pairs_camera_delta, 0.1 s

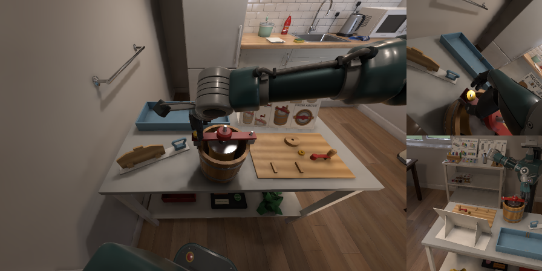R -19 -12 456, 0 69 73, -26 -70 67, 42, tips 15 19 124, 24 76 126, 6 76 125, -10 40 66, -21 39 60. Base. Camera 542, 0 -68 -73

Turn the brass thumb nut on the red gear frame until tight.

position x=+0 y=+0 z=+0 rotation rx=-0.3 ry=+0.0 rz=-0.1 grip=+2 thumb thumb_x=+0 thumb_y=-2 thumb_z=+0 index index_x=+0 index_y=+0 index_z=+0 middle middle_x=+0 middle_y=+0 middle_z=+0 ring ring_x=+0 ring_y=+0 ring_z=+0 little little_x=+1 little_y=+0 little_z=+0 | base forward=+0 left=+0 turn_left=+0.0
